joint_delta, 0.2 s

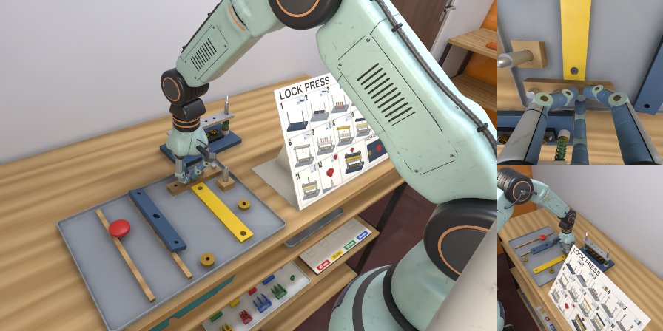R joints -12 44 90 -2 41 -51, 537 116 38, 0 -1 -100, 44 90 0, 10, tips 0 -11 147, 12 7 146, -12 7 147. Torso joints 309. Base. Camera -29 428 612, 57 -52 -64, -61 -79 9

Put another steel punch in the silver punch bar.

R500489502501509499490t500505498i495497498m505496497 B500500500
